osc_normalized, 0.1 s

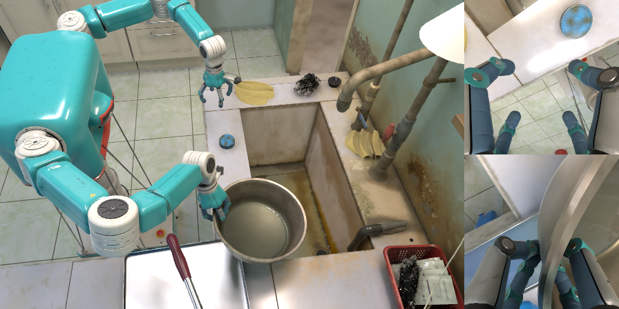R 469 -344 130, 20 -23 -95, 35 -89 29, 1, tips 0 -7 119, 7 0 120, 0 7 120, -9 0 120. L 501 130 167, 1 0 -100, 26 -97 0, 80, tips 0 46 123, 46 0 123, 0 -47 123, -46 0 123. Camera 459 -843 1083, 6 60 -79, 99 -11 -1

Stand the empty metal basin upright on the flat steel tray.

[-0.091, -0.014, -0.020, 0.031, -0.032, -0.132, 1.00, 0.000, 0.000, 0.000, 0.000, 0.000, 0.000, 0.000, 0.000, 0.000, 0.000, 0.000, 0.000, 0.000, 0.000, 0.000, 0.000, 0.000, 0.000, -0.27, 0.000, 0.000, 0.000, 0.000, 0.000, 0.000, 0.000, 0.000, 0.000, 0.000, 0.000, 0.000]
